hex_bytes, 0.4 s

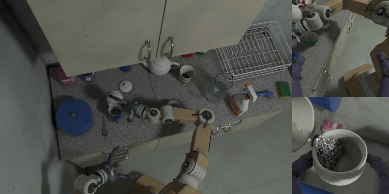R -99 1391 510, -88 15 45, -25 -96 -16, 80, tips 0 -50 146, 0 47 147. L -24 1224 152, 62 64 44, 60 -3 -80, 126, tips 0 75 146, 0 -74 147. Camera 1554, 5 94 35, 100 -5 0

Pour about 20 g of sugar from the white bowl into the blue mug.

7FE7FB80E8008008007B9800800800800800800800800800800800800000800800800800800800
